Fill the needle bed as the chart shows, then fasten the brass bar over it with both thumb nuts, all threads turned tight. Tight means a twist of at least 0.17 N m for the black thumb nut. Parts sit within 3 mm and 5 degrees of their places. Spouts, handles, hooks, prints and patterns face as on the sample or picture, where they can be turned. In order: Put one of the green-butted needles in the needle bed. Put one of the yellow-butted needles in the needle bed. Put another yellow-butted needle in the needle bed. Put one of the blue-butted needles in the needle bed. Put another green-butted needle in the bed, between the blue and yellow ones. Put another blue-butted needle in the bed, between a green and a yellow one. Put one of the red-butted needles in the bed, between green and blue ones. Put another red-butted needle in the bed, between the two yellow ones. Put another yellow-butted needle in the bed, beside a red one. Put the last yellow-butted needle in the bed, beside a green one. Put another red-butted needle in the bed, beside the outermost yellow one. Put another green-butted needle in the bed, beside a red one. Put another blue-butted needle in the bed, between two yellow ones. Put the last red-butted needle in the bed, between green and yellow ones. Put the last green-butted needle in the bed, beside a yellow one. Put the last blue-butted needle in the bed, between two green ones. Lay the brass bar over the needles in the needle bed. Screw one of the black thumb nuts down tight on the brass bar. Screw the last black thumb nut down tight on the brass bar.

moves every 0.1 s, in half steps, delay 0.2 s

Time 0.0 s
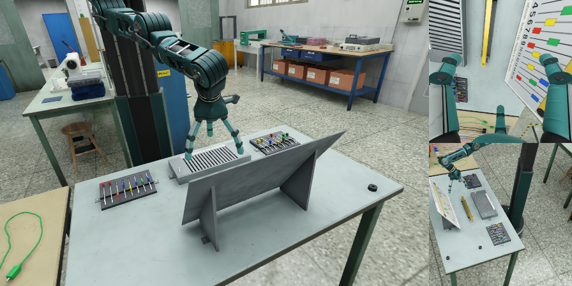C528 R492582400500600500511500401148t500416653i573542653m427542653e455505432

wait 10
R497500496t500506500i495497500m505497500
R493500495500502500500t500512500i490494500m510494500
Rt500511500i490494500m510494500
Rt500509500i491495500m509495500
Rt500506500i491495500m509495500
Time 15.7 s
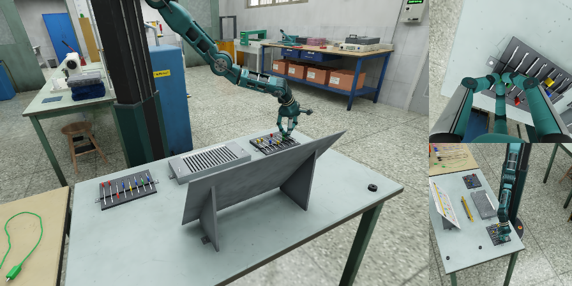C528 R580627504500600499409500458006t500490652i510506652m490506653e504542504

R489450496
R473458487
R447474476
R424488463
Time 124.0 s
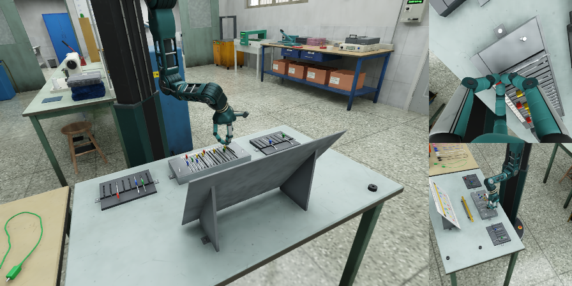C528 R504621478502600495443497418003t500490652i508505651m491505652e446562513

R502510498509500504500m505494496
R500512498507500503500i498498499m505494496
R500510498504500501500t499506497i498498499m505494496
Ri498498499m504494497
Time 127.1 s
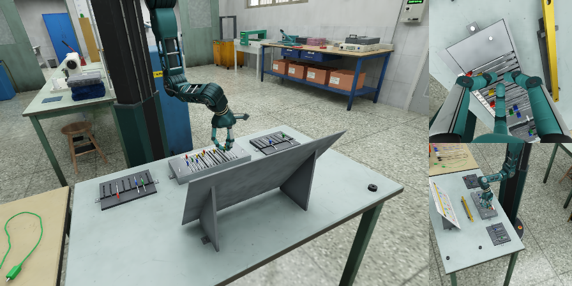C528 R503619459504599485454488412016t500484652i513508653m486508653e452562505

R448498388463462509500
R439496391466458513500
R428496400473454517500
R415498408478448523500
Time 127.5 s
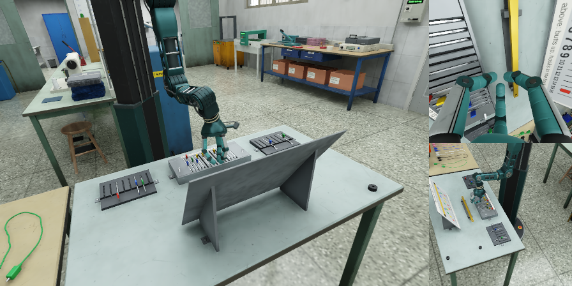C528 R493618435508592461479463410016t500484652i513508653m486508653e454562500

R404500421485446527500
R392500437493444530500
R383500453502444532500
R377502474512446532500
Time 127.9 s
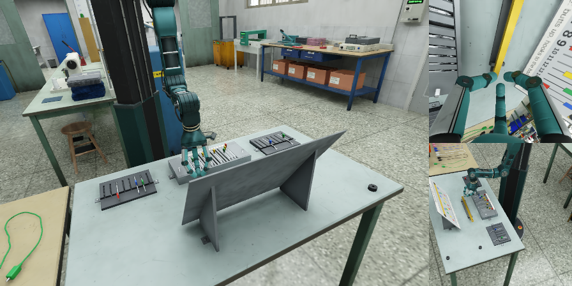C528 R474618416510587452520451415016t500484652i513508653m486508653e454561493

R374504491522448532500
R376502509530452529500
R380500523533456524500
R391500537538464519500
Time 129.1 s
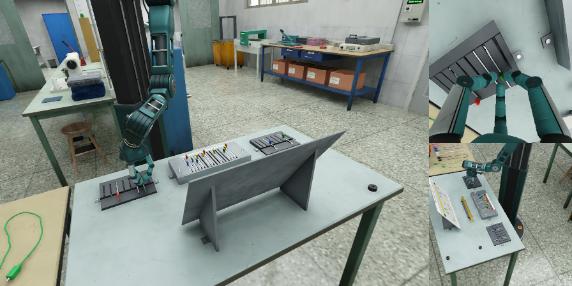C528 R423626424500600500582500443016t500484652i513508653m486508653e445556478

R500502500
hold
hold
hold
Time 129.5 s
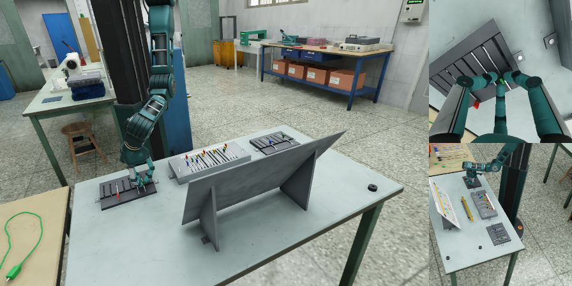C528 R423628424500600500582500443016t500484652i513508653m486508653e445556477

Rt500504500i495497500m505497500
hold
Rt500504501m505497500
Rt500504500i499499499m501499499
Rt500505500
Rt500502499i496498498m504497498
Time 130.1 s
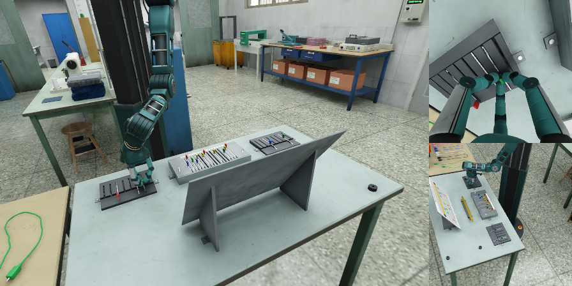C528 R423628424500600500582500443008t500488652i510506653m489506653e445556477

Rt500504498i491495496m509495496
Rt500505496i488493494m511494494
Rm510495495
Ri490494494
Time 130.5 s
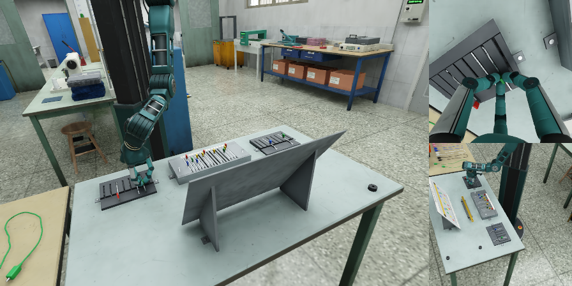C528 R423628424500600500582500443006t500490653i511506653m490505653e445556477

R500496500t500504498m508496496
R500490500t500503499i491495495m507497497
R500474500t500502499i492496496m505498498
R500456500i491495496m505499498
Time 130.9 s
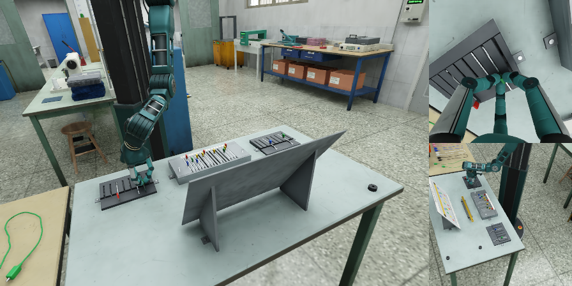C528 R423628424500600500582500443004t500491651i511506653m492504652e445556477

R503446493494502501500m505499498
R509450482486506503500m505499498
R517458460469514506500m505499498
R528462434449524508500i490495495m505499498
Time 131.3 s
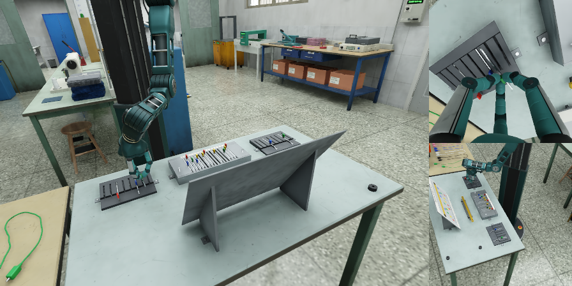C528 R423620423500600498582499442004t500491651i511506653m492504652e445556479

R540466421436534504500m505500498
R549468424428542497500m505500498
R555470437427550491500i490494494m506499497
R557470455430554483500t501503499i489494494m507499497
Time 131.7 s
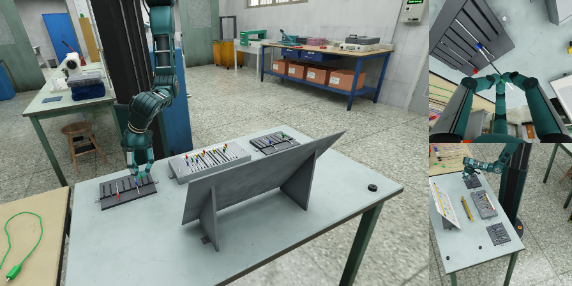C528 R428611410492594467572482433004t500491651i511506653m492505652e448558483

R556472473434558476500t501504498i488493493m508499496
R553476490439560469500t501504498m508499496
R549486509446562461500t501503499i490494494m506500497
R544498528453564456500t501502499m505500498
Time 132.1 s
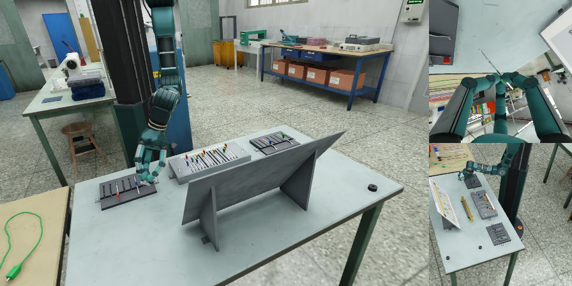C528 R440604398479568430540441430004t500491652i510506653m492504652e451560492

R541510543462566452500t501502499m506500498
R539518556470568449500t501503498i489493493m507500497
R539524566475568446500t501504498i488493493m507499497
R542526573481568443500t501504498m507499497
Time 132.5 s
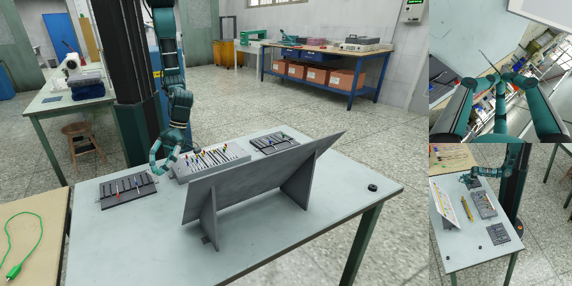C528 R449603403461551423489415449004t500490652i510506653m492504652e451562501

R545526579487566439500m507499497
R550526582490566439500m507500497
R557526585498566437500t501503499m507500497
R564526590504564436500t501503499m507500497
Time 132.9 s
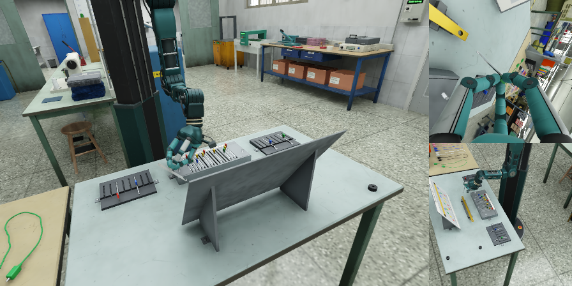C528 R458608418449559438437425481004t500490651i510506653m492504652e449562510

R568524593510560437500m507500497
R573520594517556438500t501504498m507500497
R576512591521554439500t501504498m508499497
R578506591526552442500m508499497
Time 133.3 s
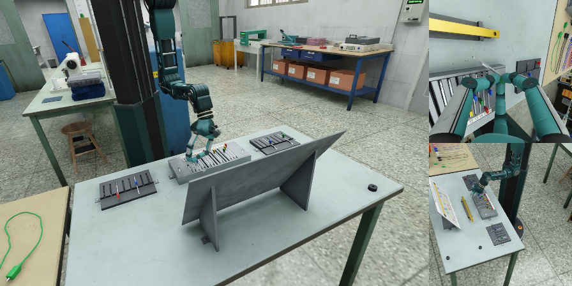C528 R472614437457582461410461517004t500490652i509505652m492505652e444562517

R572500582527544448500t501503499m508499497
R560498572527536458500t501503498m508499496
R543498555521526470500t501503498m509499496
R524500530513514481500t501503499i491495495m507499497
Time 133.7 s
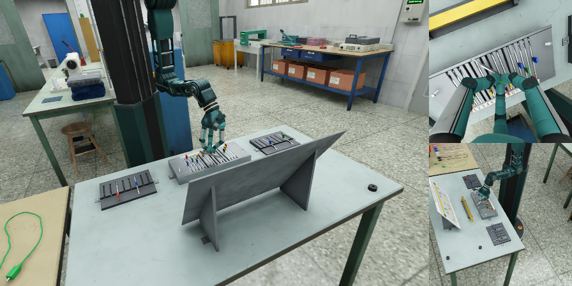C528 R489616457486598487412493547003t500490652i508505652m491505653e439561522

R509502515507506493500t501502500i493496496m506499498
Rm506499498
R500500500500500500500i491495495m506499498
Rm507499497
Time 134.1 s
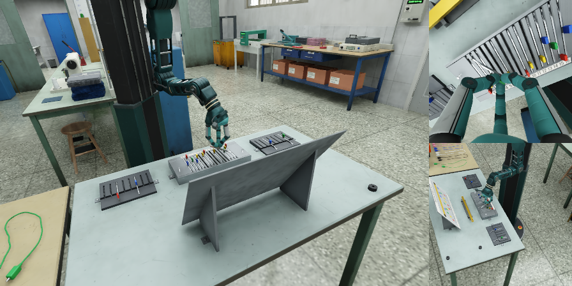C528 R496616465500600499418501557004t500490652i508505652m491505653e436560524

Rm507499497
Rm507499497
Rm507499497
R500500498500498500500m507499497
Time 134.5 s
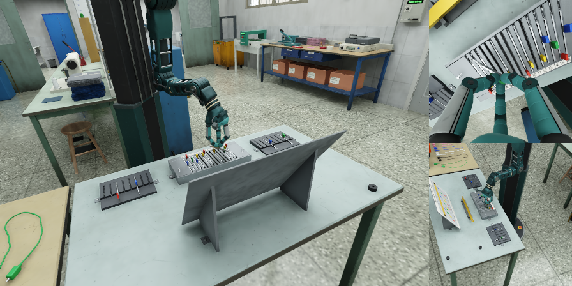C528 R496616465500600499418501557004t500490652i508505652m491505653e436560524

R500498498498494500500m507499497
R497496493494482503500m507499497
R491494483489466508500m507499497
R487492474484450511500m507499497
R486490468479434516500m507499497
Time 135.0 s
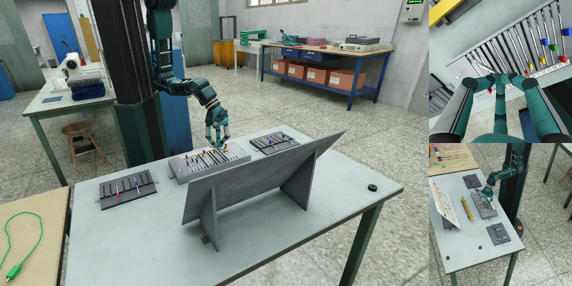C528 R496616464500600497415501552004t500490652i508505652m491505653e436560524

R487488466475424519500i492496496m507499497
R491484463475418519500t500503498i492496495m508498496
R495480464475416519500i491495495m509498496
R500478465473416521500t500504497i490495494m509497495
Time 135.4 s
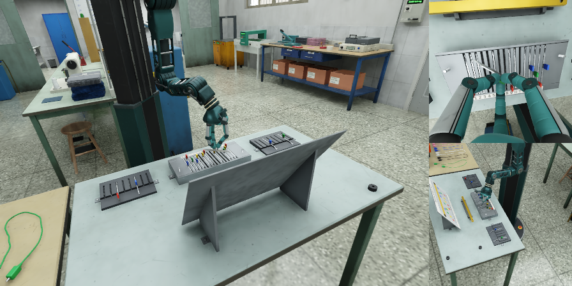C528 R493614458494598481401495511004t500490652i508505652m491505653e439561523

R505476471473416521500m510497495
R509476474475416521500i491495495m510497495
R512476477475416521500m510497496
R515478483475416521500m510497496
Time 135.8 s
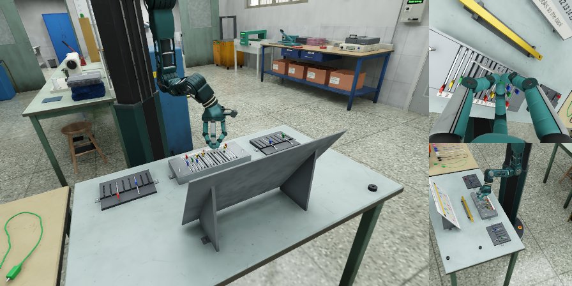C528 R492609450498592460414478454003t500491651i508505652m491505653e442562520

R518478488475414521500m510497496
R521480492476416523500t500504499m510497495
R522482498476416523500m510497495
R523484502476416523500m510497495
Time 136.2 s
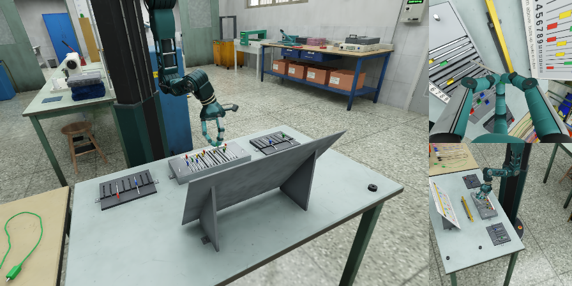C528 R496604446514584447460456420003t500491651i508505652m491505653e445562516

R523488506476416523500m510497495
R522492510478416523500i490495495m510497495
R521496514478416523500i490495495m510497495
R519498517478416523500i490495495m510497495
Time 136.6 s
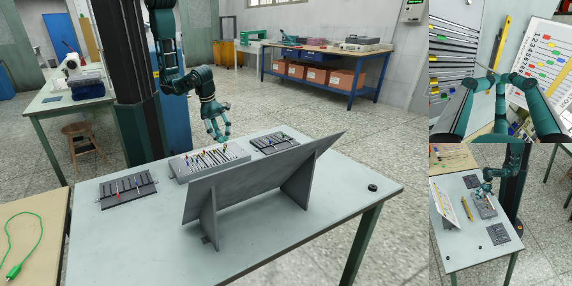C528 R501600446533578447519440423003t500491652i508505652m491505653e446562513

R516502519478416523500i490496495m510497495
R514506520478416523500i490496494m510497495
R508510521478416523500i490496494m510497495
R504512524478414523500i490496494m510497495
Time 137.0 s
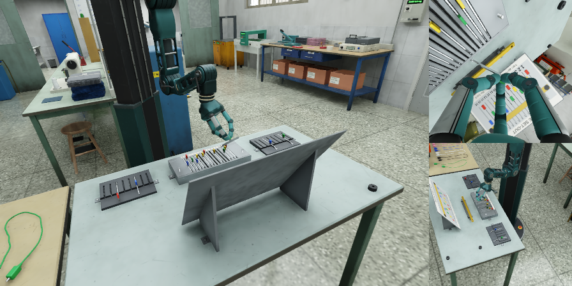C528 R505600450549578461567437460003t500491652i508505653m491505653e446562513

R501516524478416523500i490496495m510497495
R496518523476416525500i490496495m510497495
R492520522478416524500i490496495m510497495
R488522521478416524500t500503498i490496495m510498495
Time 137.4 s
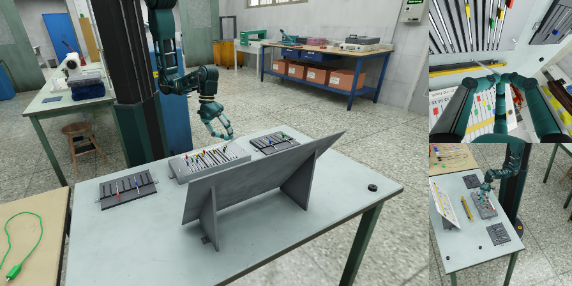C528 R507603455554582481584448518003t500491652i508505652m491505653e444562515

R483524517478416524500i490496495m510498495
R478522514478416524500i490496494m510498494
R471522509480416524500i490496495m510498495
R467522506480416524500i490496495m510498495
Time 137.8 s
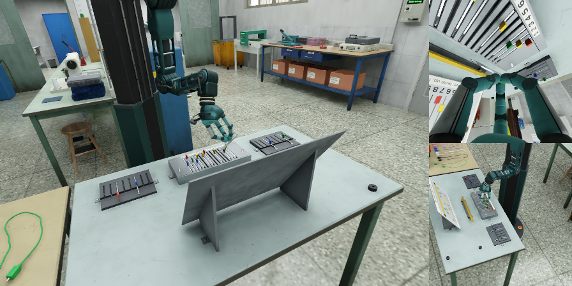C528 R504608459545589498563470572003t500491652i508505652m491505653e441562517

R464520503480416524500i491496495m510497495
R463518497480418524500i490496495m510497495
R462514493480422524500i490496495m510498495
R462512493482428524500i490496495m510498495
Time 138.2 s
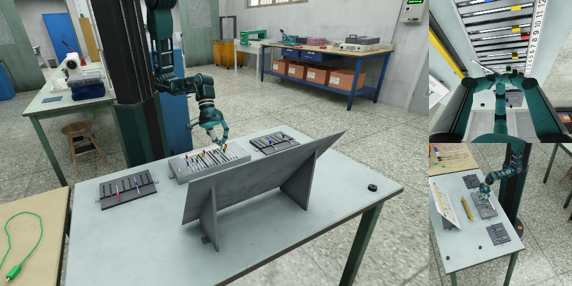C528 R497612461526596507512489599003t500491652i508505652m491505652e438561521

R468510494487442519500i490496495m510498495
R477512494492460512500i490496495m511498495
R487516496495478507500t500502499i492497495m509498496
R494524499t500501500i493497497m508499497
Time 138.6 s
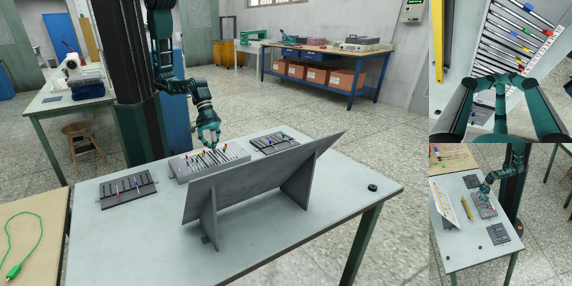C528 R489615460507600504463499593003t500491652i508505652m491505652e437560525

R498526500500498500500i493498496m508498496
R500518500i492497496m508498497
R500510500i491497495m508498496
Ri491497496m508498497
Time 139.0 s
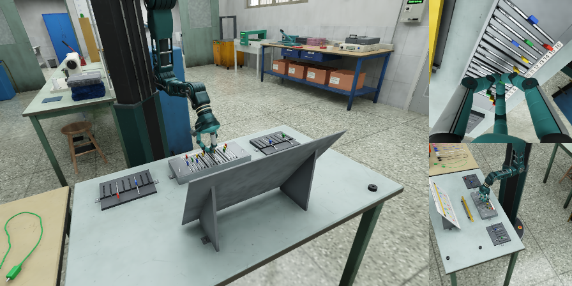C528 R487620459504600503453499588004t500490652i509505652m491505653e437560526

Ri491497496m508498496
Ri492497496m508498496
Ri492497496m508498496
Ri492497496m508498496
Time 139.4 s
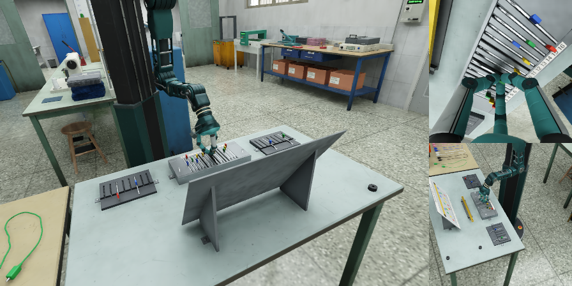C528 R487621459504600503453499589004t500490652i508505652m491505653e437560526

Ri492497496m508498497
Ri492497496m508498497
R498500502500504500500i492497496m508498496
R498504502i492497496m508498496
R500506502i492497496m508498496
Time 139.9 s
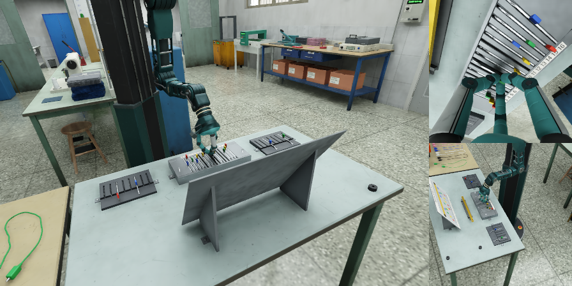C528 R487621459504600503453499589004t500490652i508505652m491505653e437560526

R500508500t500502499i492497496m508498496
R500510500i492497496m508498496
R500508500i492497496m508498496
Ri492497496m508498496
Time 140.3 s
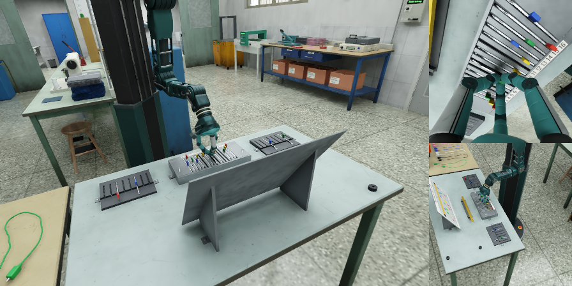C528 R487622460504600503455499589004t500490652i508505652m491505653e437560526

Ri492497496m508498496
Ri492497496m508498496
Ri492497496m508498496
Rt500501499i496499498m504499498
Rt500499500i499500500m501500500
Ri501500500m499500500
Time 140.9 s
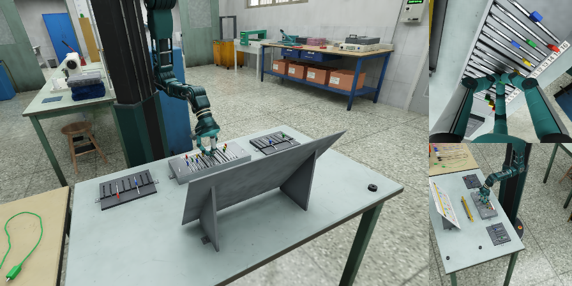C528 R487623460504600503455499589004t500490652i508505652m491505653e437560526

Rt500498500i501501500m499501500
Rt500497500i502501499m498501499
Rt500497500i502501499m498501499
Rt500497500i503502500m497502500
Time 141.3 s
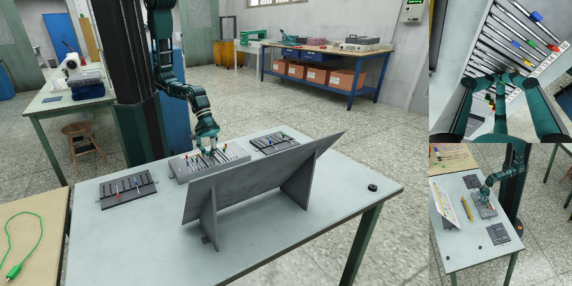C528 R487623460504600503455499589007t500489652i510506653m490506653e437560526

Rm497502500
Rt500498500
hold
hold
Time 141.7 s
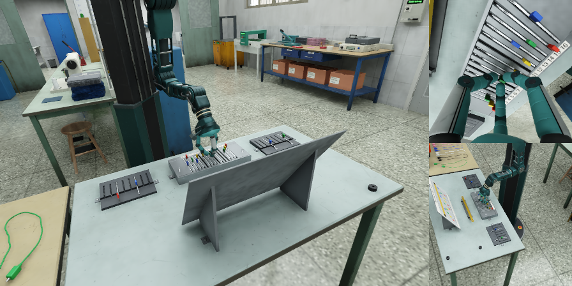C528 R487623460504600503455499589014t500485652i513507652m487508653e437560526

hold
R500498500
R500492500
R500484500
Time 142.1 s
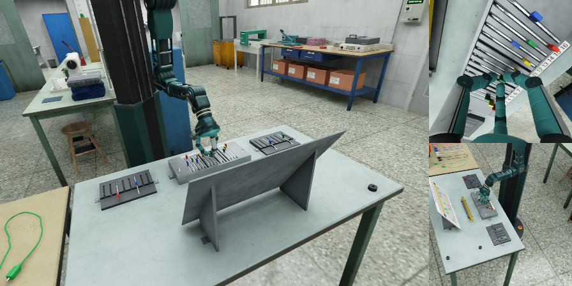C528 R487623460504600503455499589015t500484652i513507652m486508652e437560526

R500478500
R495478495500504500500
R485484487498508500500
R467492474500518502500
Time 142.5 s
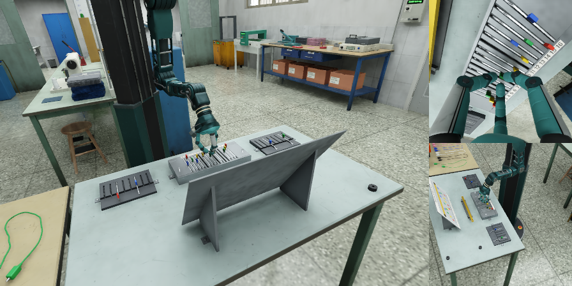C528 R487619460504600503455499589015t500484652i513508653m486508653e436560526

R442500462500528502500
R419502450500538502500
R404502443500546502500
R397500438501548504500
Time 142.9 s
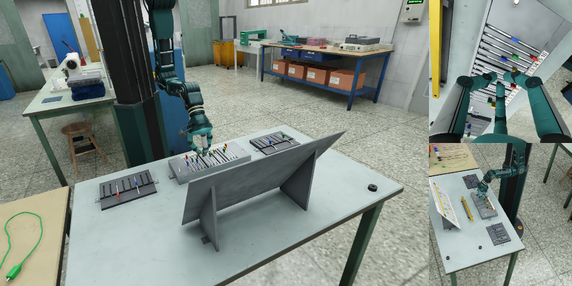C528 R478618453504600502470499595015t500484652i513508653m486508653e439560527

R392502437499548504500
R391502439499548504500
R390502444499548504500
R390500445499548504500
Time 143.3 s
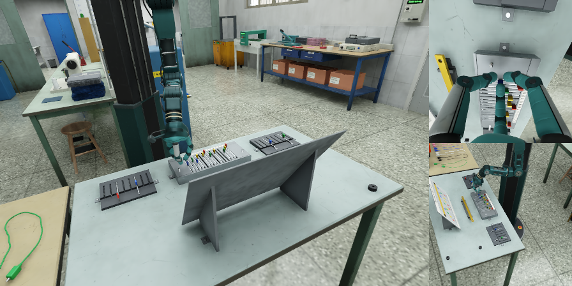C528 R456619441504600501504498600015t500484652i513508653m486508653e447561524

R388500448499548504500
R391500451499546506500
R400502458501542504500
R423508468501532504500
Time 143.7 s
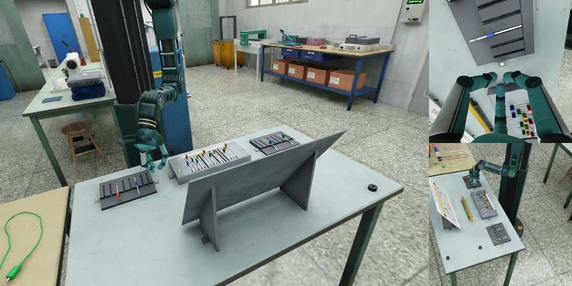C528 R432619430502600500538499592015t500484652i513508653m486508653e449562513

R450520481499522504500
R474530491498512502500
R489536496
R498532498
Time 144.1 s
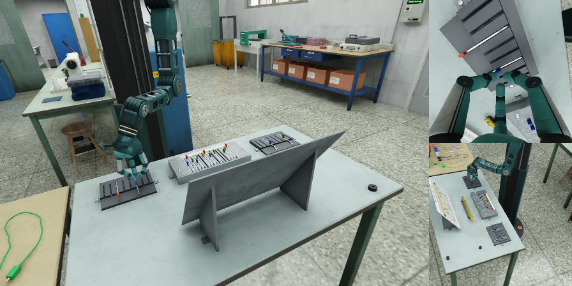C528 R418622424500600500557500582015t500484652i513508653m486508653e447562503

R500522500
R502512500
hold
hold
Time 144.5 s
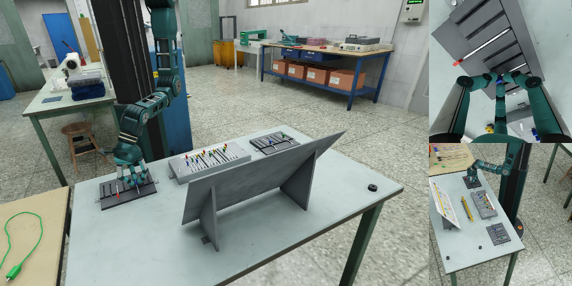C528 R417627424500600500557500582015t500484652i513508653m486508653e446562501

hold
Rt500504500i496497500m504497500
hold
Rt500504500i495497500m505497500
Rt500504501i495497500m505497500
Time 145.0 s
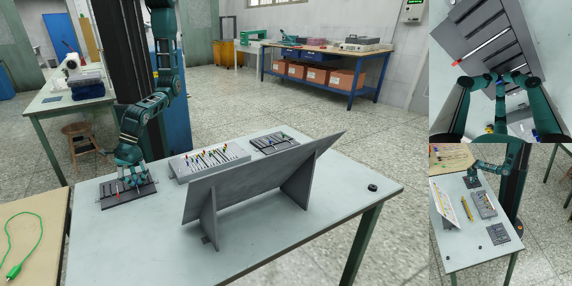C528 R417628424500600500557500582012t500486652i512507653m487507653e446562501

Rt500504501i495497500m505497500
Rt500501500i498499499m502499499
Rt500504497i495497496m506496496
Rt500507495i491495494m510494493
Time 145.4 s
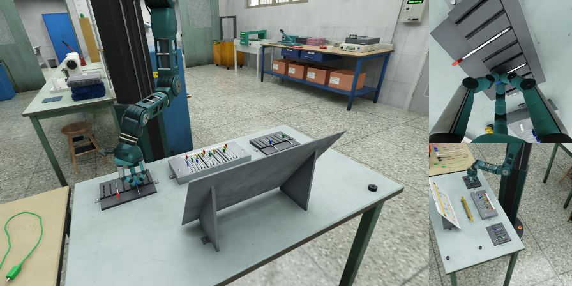C528 R417628424500600500557500582004t500489654i507504654m491505654e446562501

R500496500t500508495
R500490500t500507496
R500476500
R500460502i494496496
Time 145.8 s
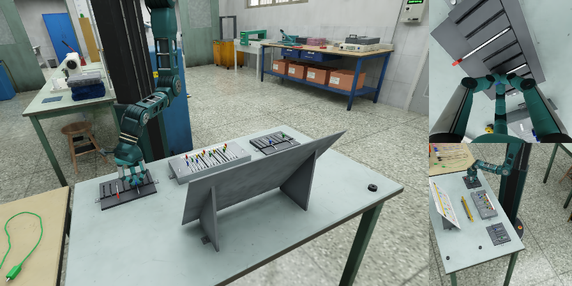C528 R417627424500600500557500582001t500490652i506503652m492505652e446562501

R507450503
R516452509
R538464519
R565482531
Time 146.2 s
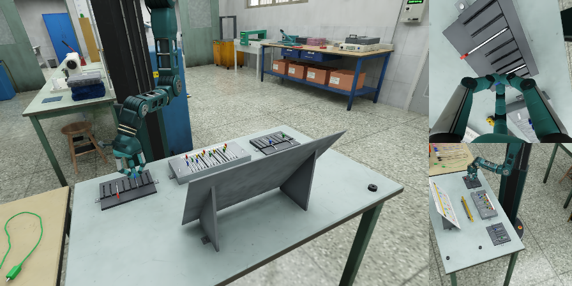C528 R418619424500600500557500582001t500490652i505503651m492505652e446562502

R587494543m508494494
R603500550m508494494
R610500553i495497497m508493495
R610500555m508493495
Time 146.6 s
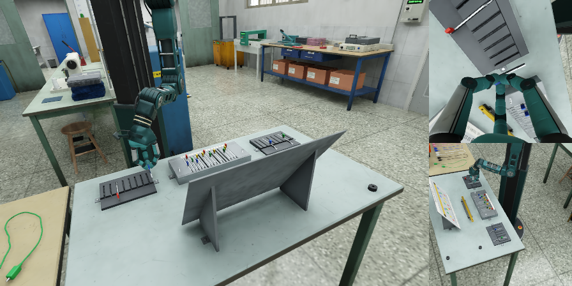C528 R433615432500600500557500582001t500490652i505503651m492505652e449562510

R610500553m508493495
R612502552m508493494
R607502551m508493494
R601502548m508493495
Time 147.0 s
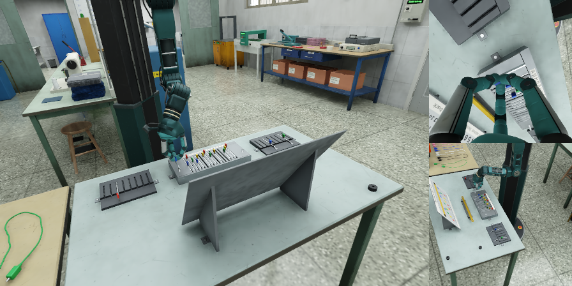C528 R456615443499600499557501582001t500490652i505503651m492505652e446562520

R585504539m508493495
R560508527m508492495
R536514516m508492495
R516524507t500507496i496497497m508492495
